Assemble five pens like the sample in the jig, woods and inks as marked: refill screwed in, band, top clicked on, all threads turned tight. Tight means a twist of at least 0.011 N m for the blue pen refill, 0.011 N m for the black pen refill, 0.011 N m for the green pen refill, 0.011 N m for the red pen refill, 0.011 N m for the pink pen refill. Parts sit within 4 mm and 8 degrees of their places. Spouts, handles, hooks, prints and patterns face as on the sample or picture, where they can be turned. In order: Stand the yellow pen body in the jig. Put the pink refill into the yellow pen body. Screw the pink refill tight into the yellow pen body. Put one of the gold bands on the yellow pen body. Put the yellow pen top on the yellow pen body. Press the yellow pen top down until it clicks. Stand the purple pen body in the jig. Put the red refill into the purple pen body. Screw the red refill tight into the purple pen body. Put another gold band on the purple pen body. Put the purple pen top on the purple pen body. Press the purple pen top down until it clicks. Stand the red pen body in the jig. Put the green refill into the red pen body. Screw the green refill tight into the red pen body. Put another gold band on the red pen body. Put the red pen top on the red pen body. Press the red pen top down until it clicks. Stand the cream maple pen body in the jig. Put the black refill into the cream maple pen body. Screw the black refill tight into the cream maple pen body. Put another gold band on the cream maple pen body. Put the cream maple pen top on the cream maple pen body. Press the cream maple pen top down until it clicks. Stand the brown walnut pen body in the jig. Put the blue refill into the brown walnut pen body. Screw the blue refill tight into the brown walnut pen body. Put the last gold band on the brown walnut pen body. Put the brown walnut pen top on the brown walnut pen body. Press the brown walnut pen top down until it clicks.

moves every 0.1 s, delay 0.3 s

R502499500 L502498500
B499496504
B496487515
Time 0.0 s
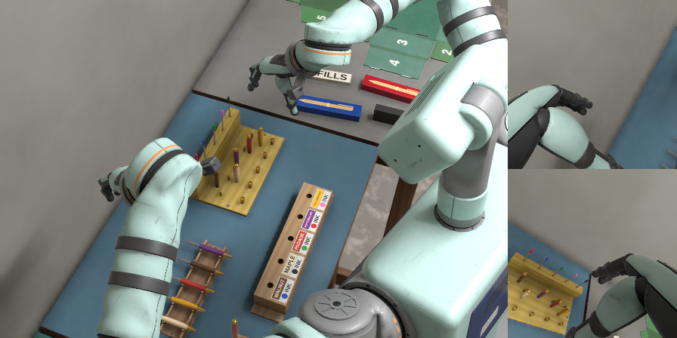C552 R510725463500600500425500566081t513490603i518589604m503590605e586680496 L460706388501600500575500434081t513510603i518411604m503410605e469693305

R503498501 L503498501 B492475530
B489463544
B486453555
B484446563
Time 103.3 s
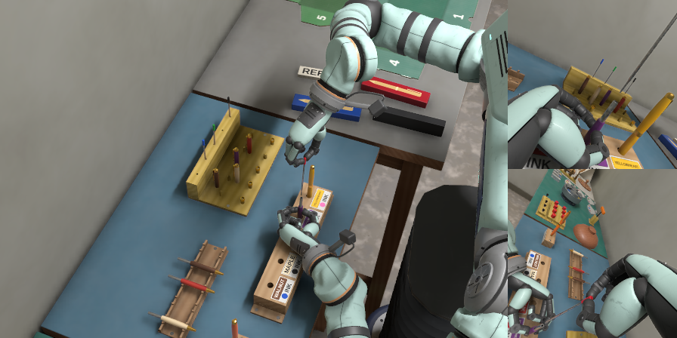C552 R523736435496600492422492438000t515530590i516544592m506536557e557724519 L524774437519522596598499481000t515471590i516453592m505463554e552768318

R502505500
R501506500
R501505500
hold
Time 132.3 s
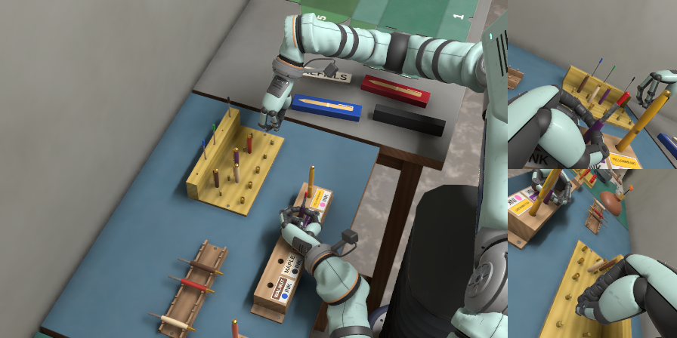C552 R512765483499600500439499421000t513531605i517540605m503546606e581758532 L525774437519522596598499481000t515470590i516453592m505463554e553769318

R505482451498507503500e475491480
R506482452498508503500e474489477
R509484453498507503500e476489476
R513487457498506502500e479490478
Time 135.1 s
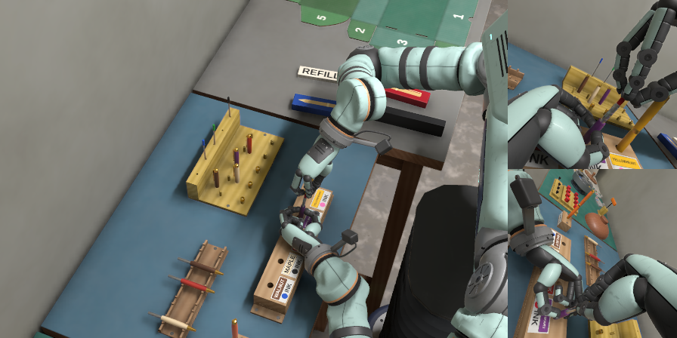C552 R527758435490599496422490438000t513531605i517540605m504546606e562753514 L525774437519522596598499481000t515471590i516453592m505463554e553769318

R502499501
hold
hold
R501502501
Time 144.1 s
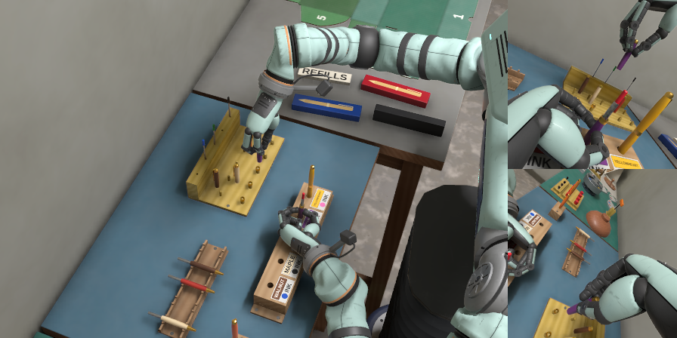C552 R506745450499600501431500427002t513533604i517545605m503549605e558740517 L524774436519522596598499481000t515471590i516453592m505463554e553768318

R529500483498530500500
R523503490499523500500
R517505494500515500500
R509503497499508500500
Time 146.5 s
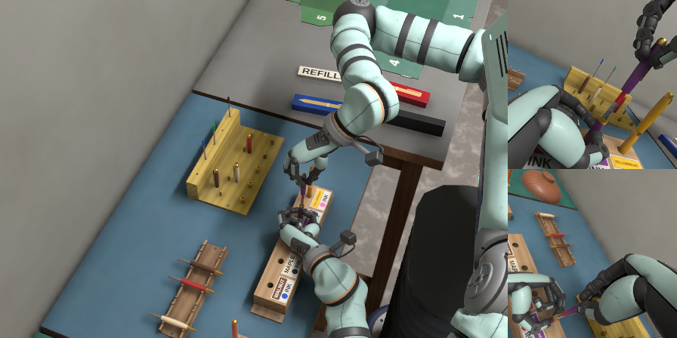C552 R525749434497600495400497493002t512532604i517545605m503548605e552720511 L524774436519522596598499481000t515471590i516453592m505463554e553768318

R501502501500507499500
R500506501499512497500 Lt500496498i500503499
R500509500500509497500
R500509499500504498500
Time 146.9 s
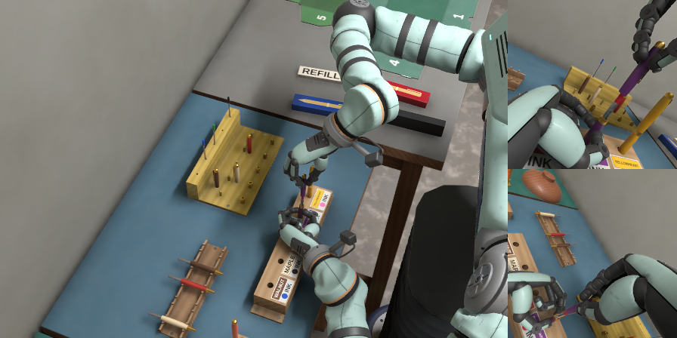C552 R525749434497600495400497493002t512532604i517546605m503549605e552720511 L524774436519522596598499481000t515471590i516453592m505463554e553768318

R500508500500501499500
R500506501
R501503501
Rt500505499i500498500
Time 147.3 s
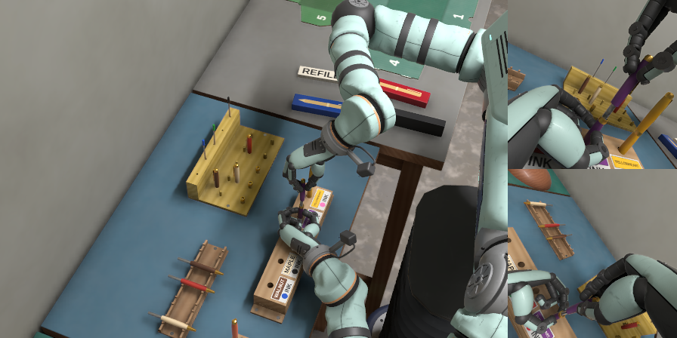C552 R524753434501600495400501505002t512532604i517546605m503549605e551718509 L524774436519522596598499481000t514471590i515453592m505463554e553768318

Rt500506499
Rt500506498
Rt500505499
Rt500501500i500499500m500499500
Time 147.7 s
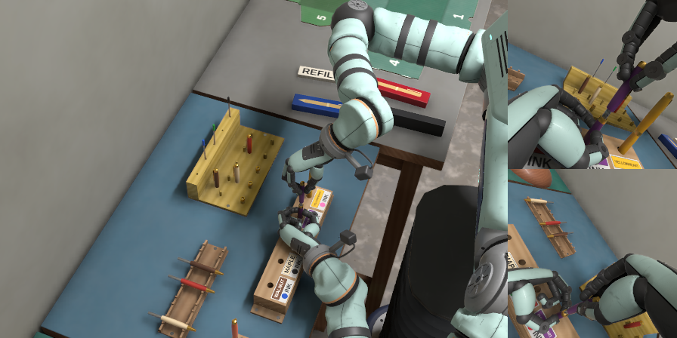C552 R524755434501600495400501505002t512532605i518545605m503548605e551720509 L524774436519522596598499481000t514470590i515453593m505463554e553768318

Rt500499500i500501500m500501500
Rt500499500i500502500
Rt500498500i500503500m500502500
Rt500497500i500503500m500503500 Li501504497
Rt500493499i500506500m500506500
Ri500506500m500504500
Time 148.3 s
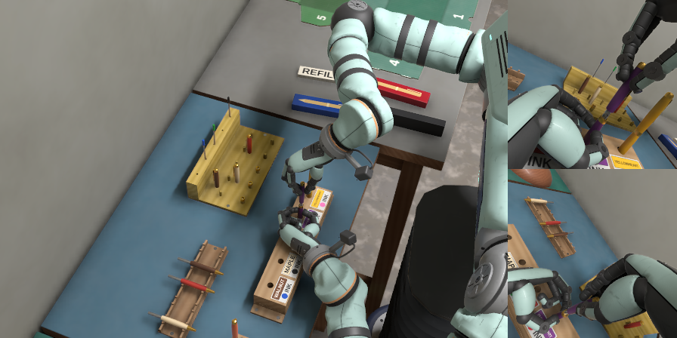C552 R524755434501600495400501505004t512531605i518546605m503549605e551720509 L524774436519522596598499481000t514470590i515453593m505463554e553768318

Rt500496500
hold
R501498500
R501491500
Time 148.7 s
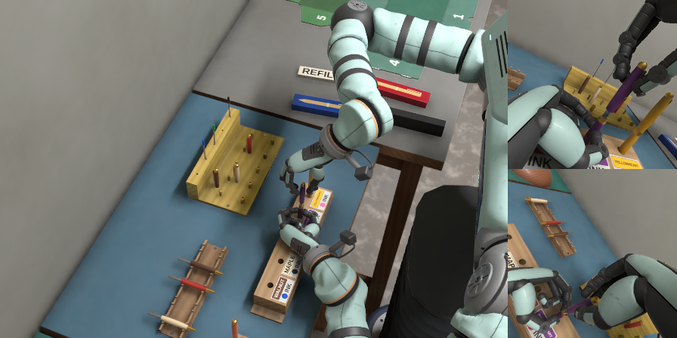C552 R524755434501600495400501505014t512526604i518551605m503554605e551720509 L524774436519522596598499481000t514470590i516453592m505463554e553768318

R501482500500499499500
R499479500501496498500e500493500
R497482500502492495500e500500499
R492489499503485491500e499509498
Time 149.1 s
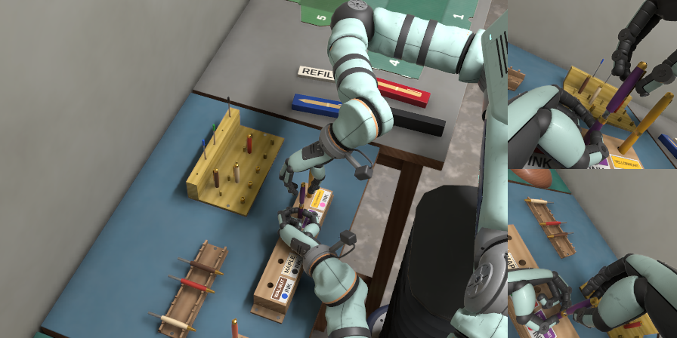C552 R524754434501600495400501505017t512524605i518554605m503554605e551719509 L524774436519522596598499481000t514470590i516453592m505463554e553768318

R488496498504479488500e497516493
R492500498503485492500
hold
hold
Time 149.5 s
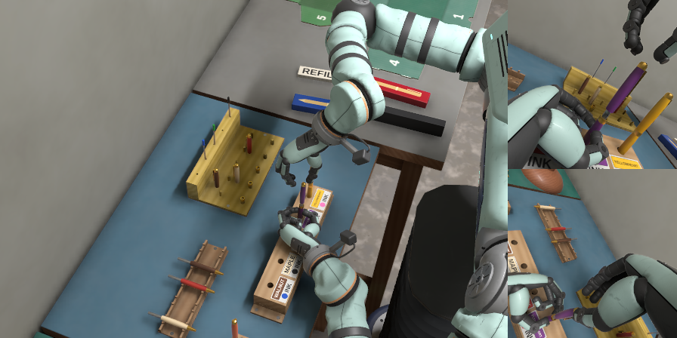C552 R522747434510600499401510492017t512524605i518554605m503554605e551717508 L524774436519522596598499481000t514470590i516453592m505463554e553768318

hold
R501500501
R500502502
R500503501
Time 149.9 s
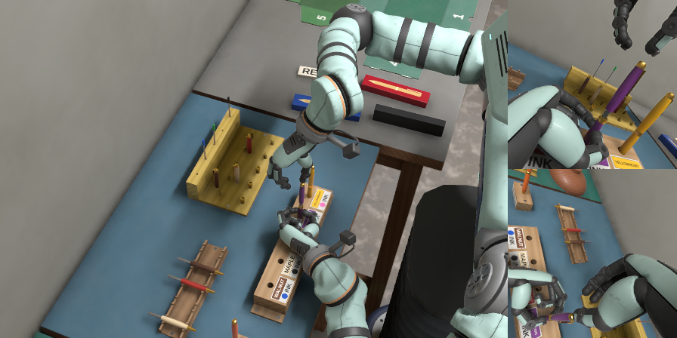C552 R520747433517598504404517479017t512524605i518554605m503554605e550720507 L524774436519522596598499481000t514470590i516453592m505463554e553768318

R501503501
R502504501
R502505500
R501505500
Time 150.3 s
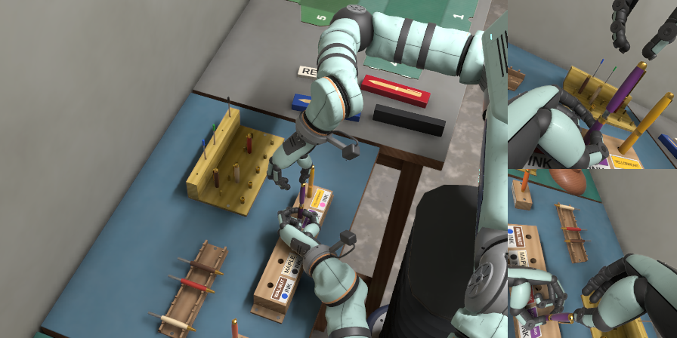C552 R520748433517599503404517479017t512524605i518554605m503554605e550721507 L524774436519522596598499481000t514470590i516453592m505463554e553768318

R501506501t501501499
R501508501
R501509500t502503499
R501506500
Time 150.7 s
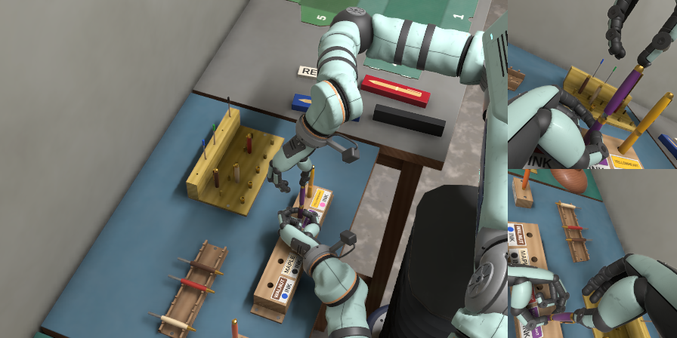C552 R520750433517599504404517479018t512523605i518554605m503554605e550723507 L524774436519522596598499481000t514470590i516453592m505463554e553768318

Rt501503500
R502503501t501503500
hold
Rt501504500 Lt501498499i501504498
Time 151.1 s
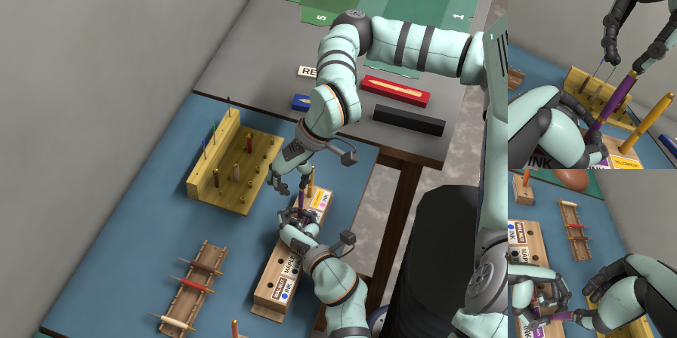C552 R520752433517598503404517479018t513523604i518554605m503554605e551724507 L524774436519522596598499481000t514470590i515453592m505463554e553768318

R501501501 Lt500499500i500501500
R501499501 Lt500501500i500499500
R501498500 L501498501t500502500i500499500
Lt500503500i500498500
Rt500501500 Lt500503500i500498500
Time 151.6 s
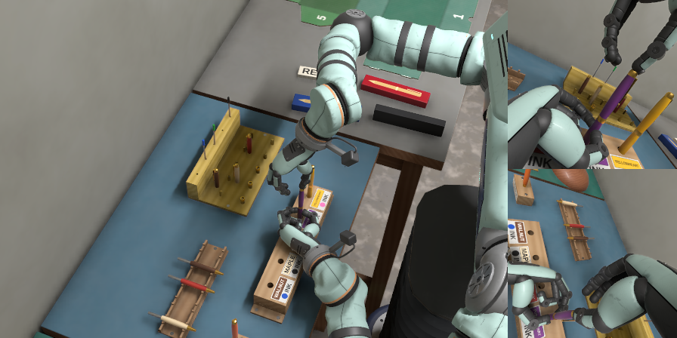C552 R520752433517598503404517479017t513524604i518554605m503554605e551724507 L524774436519522596598499481000t515470590i516452592m505463554e553768318

R503499500 Lt500504500i500496499
Lt500502500i499496499m500500501
R502498500t500499501 Lm500501504
R501496500 L500498498t500501501m500500505
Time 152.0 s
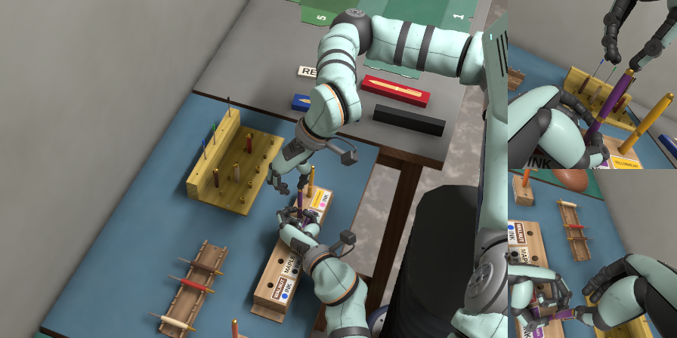C552 R520752433517599504404517480015t513527604i518554605m503554605e550724507 L524774436519522596598499481004t514473590i515450592m505463554e553768318

R501494500t499498500 L500496494m500500505
R500490501 L499494490m500500504
R497486502 L499492488m500500503
R494486504t500499500e499498498 L499492488
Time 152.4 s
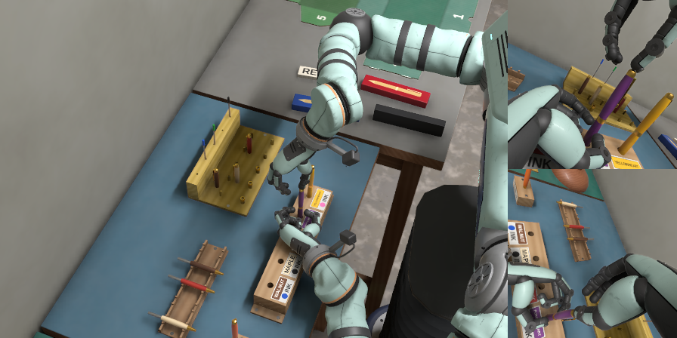C552 R520751433517599504404517479015t513526605i518554605m503554605e550723507 L524774436519522596598499481007t514475590i515446591m505463558e553768318

R492489505 L499494490
R495494503 L499496494m500500501
hold
L502498501
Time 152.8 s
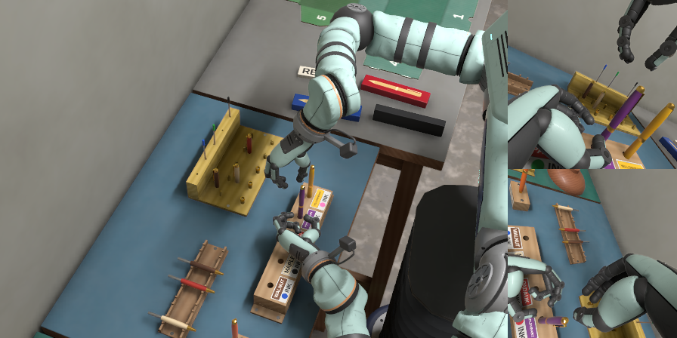C552 R518746434517599503404517479017t513525604i518554605m503554605e550721507 L523771431519522596598499481009t514476591i515446591m505463562e554763313

hold
R501499501
R501499501
hold
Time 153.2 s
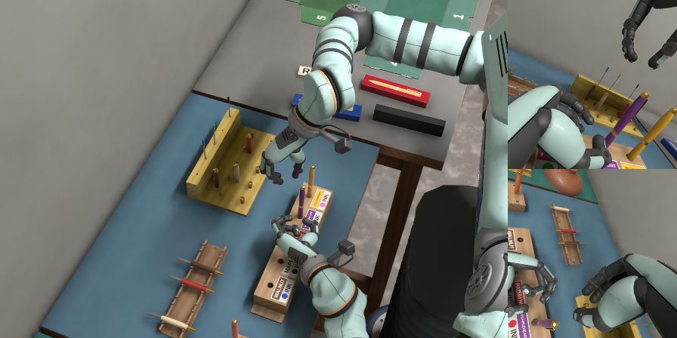C552 R517745434517599503404517479017t513524605i518554605m503554605e550720507 L523771429519522596598499481009t514476591i515446591m505463562e554762312

hold
Rt500498500i500504501m501498499
Rt500488502i499514503m501489491
Rt500476501i497526501m501482475
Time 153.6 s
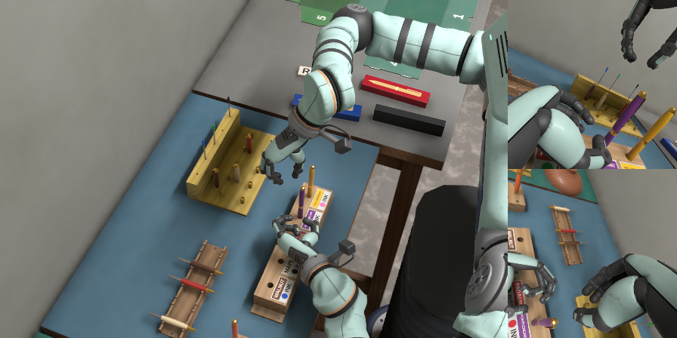C552 R517745434517599503404517479017t513524605i518554605m503554605e550720507 L523771429519522596598499481009t514476591i515446591m505463562e554762312

Rt500470499i496529498m501486467
Rt500475497i496521496m501494469
Rm501499481
hold
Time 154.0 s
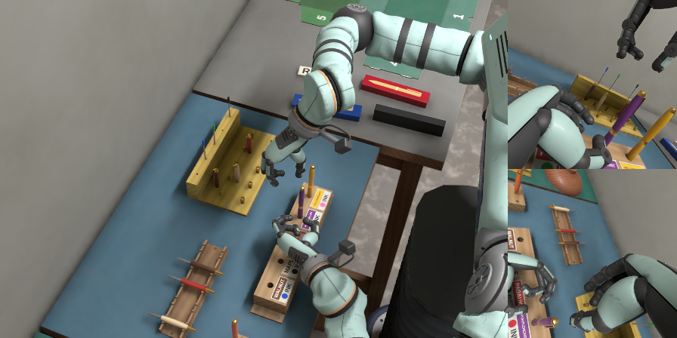C552 R517745434517599503404517479029t512514606i517568608m504543595e550720507 L523771429519522596598499481009t514476591i515446591m505463562e554762312

Rm500500497
hold
hold
hold
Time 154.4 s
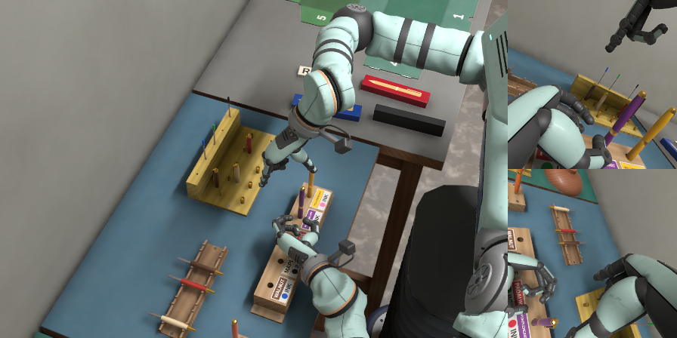C552 R517745434517599503404517479059t512490603i513586605m505536564e550720507 L523771429519522596598499481009t514476591i515446591m505463562e554762312

R494500509500497501500t501501500i500499500 L495495498494501503500t500499500i500501500
R487501519499494502500t501506501i500494499 L489492495487502505500t500498499i500502499e474459496
R481502527499493502500t500510499i500488492 L484490492482502507500t501496499i501504499m500500497e468442497
R477502531499492503500t500513495i500489490 L480487490478502509500t500500499i500501500m499500500e470433500
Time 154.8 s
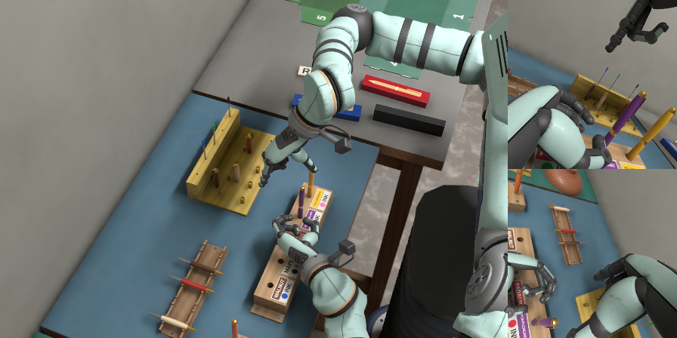C552 R517745434517599503404517479060t512489603i513587605m505537563e550720507 L523771429519522596598499481009t514476591i515446591m505463562e554762312

R476503532498491504500t500514488i500490487 L476485488474502511500t500498499i500502499m500500499
R477502531498490504500t500511488i500491492 L475484487471502512500t500501501i500499501m500500502
R477503531499490503500t500510491i501490496 L474484487470501511500t500501501
R477502530499491503500t500510496i501491499 L473483487470500510500m500500501
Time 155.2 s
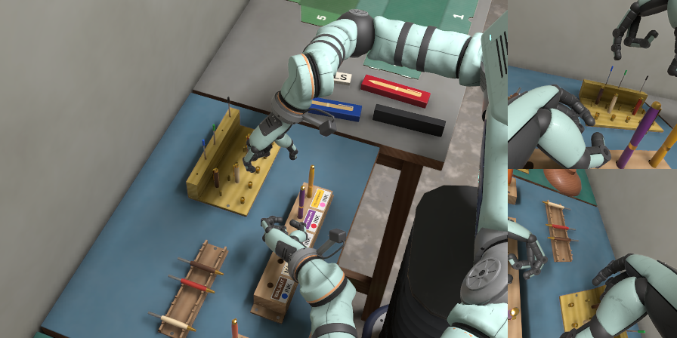C552 R508747445513599504406514469043t513499603i513573599m505537563e553729513 L516768425518548586597503478005t515473590i515448591m505463561e542740310

R478502529499492504500t501510499i501489500e505515502 L474486487470497508500
R479502528499492504500t502511500i501495500e503513500 L475489487471491505500
R481503525499492503500t501508500i501495500 L477493488475483500500
R483503523499493503500 L479498489479476496500
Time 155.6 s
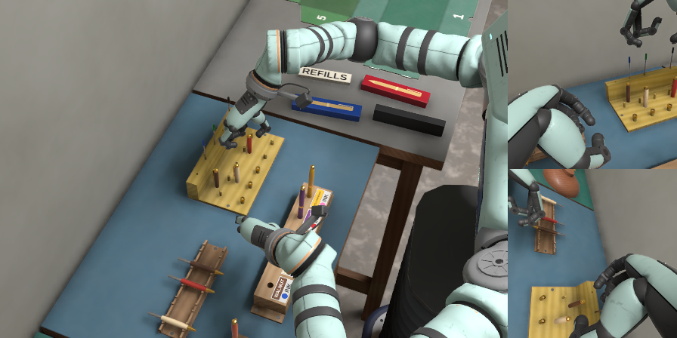C552 R496748458509600502411509455023t513513591i514562592m505537563e557736517 L503763418508582556596509473006t515474590i515447592m505463562e535714315

R485504521500494503500t499496499i500497499m500500499 L483502490484472494500
R486504519500494503500t499496499i500495499m500500497 L485504490487469494500e485485538
R488504516499495502500t500501500i500499500m501500500 L487505490489467494500
R492505512500497502500t501503500m500500501 L488505492491467493500
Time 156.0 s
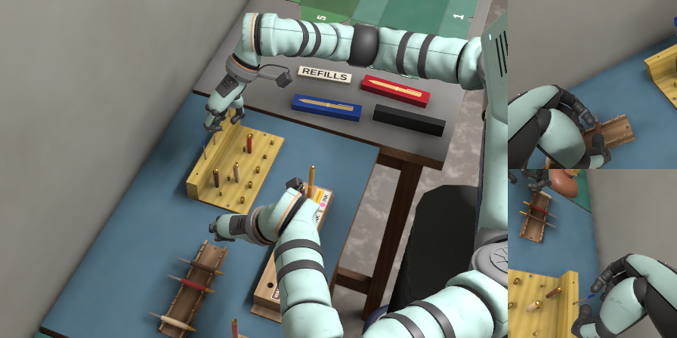C552 R487750469504600501417504445009t514524591i515555592m505537563e558740517 L492761411500598522600501494006t515474591i515447592m505463562e529704327

R496506507500498501500t501504500 L488507492492467493500
R499506502t500500499i500499499 L487507491492466493500
R500506500t500501500i500501500 L487508491492467493500
R501505500 L488510491492468493500
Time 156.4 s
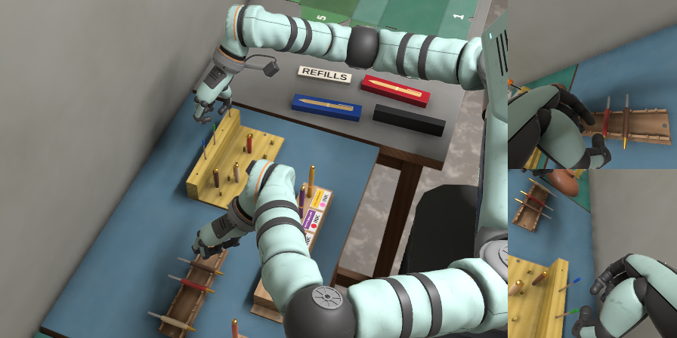C552 R481753477501600500421501439009t514523591i515553591m505536562e558741516 L485764405505600506591493541006t515474591i515447592m505463562e523698342

R501504500500500501500i500501501 L488515491493470494500
R501503500 L489521493494475495500
L492522496496485497500
R502500500 L495519499
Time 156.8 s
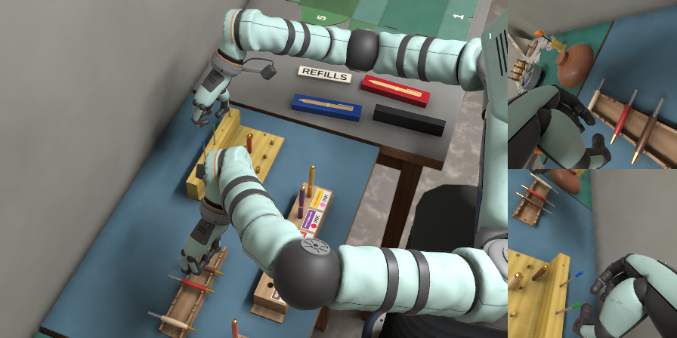C552 R480756478501600500422501438008t514524590i515554591m505537562e559743516 L479768401515599498558492581006t515474591i515447592m505463562e521697359

L499511500
hold
hold
hold
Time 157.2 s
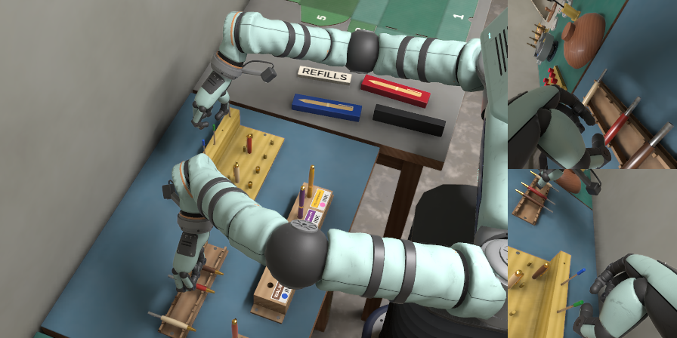C552 R480758478500600500422500438008t514525590i515554592m505537562e559744516 L475778399522598497536495593006t515474591i515447592m505463562e519705368

hold
hold
R501499499 L501498499
R501498498 L501498498
R501498499
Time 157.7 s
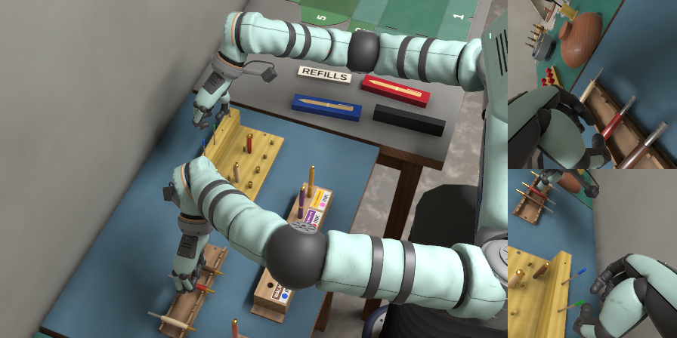C552 R480758478500600500422500438008t514525590i515554592m505537562e559744516 L475779399521598497536495593006t515474591i515447592m505463562e518705368

hold
hold
R502503500 L498505501
R502507501 L496510502500501500500
R501508501 L495512503
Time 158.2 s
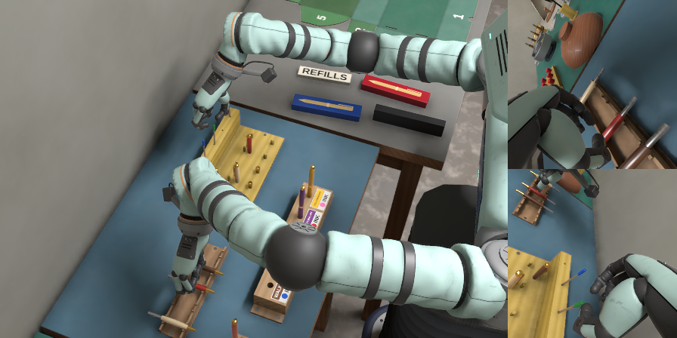C552 R480758478500600500422500438008t514525590i515554592m505537562e559744516 L475779399521598497536495593006t515474591i515447592m505463562e518705368

R501507500 L495511503
L497505501
hold
R502498499
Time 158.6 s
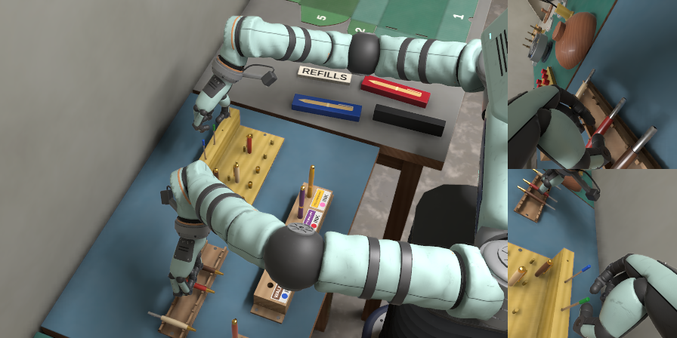C552 R480761478500600500422500438008t514525590i515554592m505537562e560746516 L473783400521598497537495593006t515474591i515447592m505463562e518709370

hold
Rt500502500i500497500 Lt500497500i500503500
Rt500504500i500495500 Lt500495500i500505500
Ri500495500 Lt500495500i500505500
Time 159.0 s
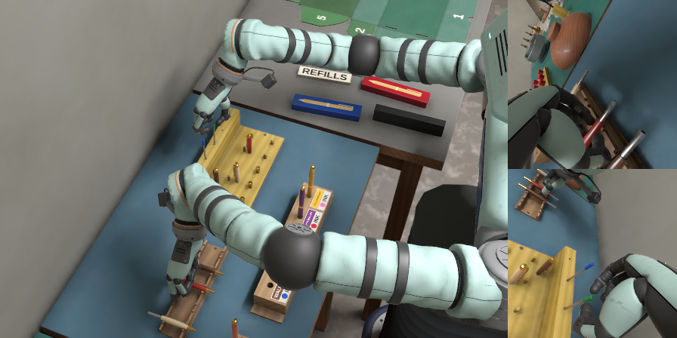C552 R480762478500600500422500438008t514525590i515554592m505537562e560747516 L472784400521598497537495593006t515474591i515447592m505463562e518711371

Rt500503500i500494500 Li500505500
Ri501494500 Lt500502499i500501499
Rt500502500i501494499 Lt501499498i501503498m500500499
Rt500503500i501495499 Li501503497m500500497
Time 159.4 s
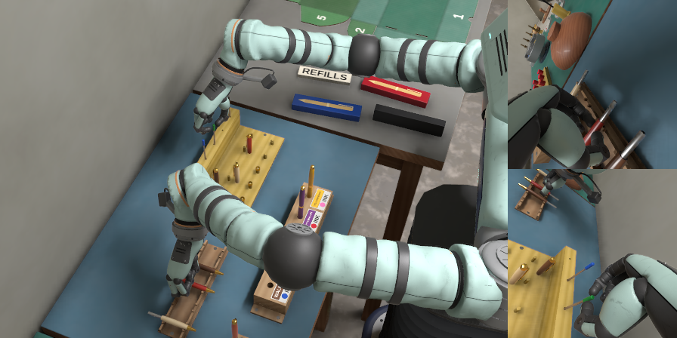C552 R480762478500600500422500438003t514528590i515550592m505537562e560747516 L472784400521598497537495593001t515471591i515451592m505464562e518711371

Rt500501500i500499499 Lt501496498i501504498
Rt500501499i500498499m500500499 Lt500497499m500500497
Rt501502498i501497498m500500497 Lm500500497
Li500503499
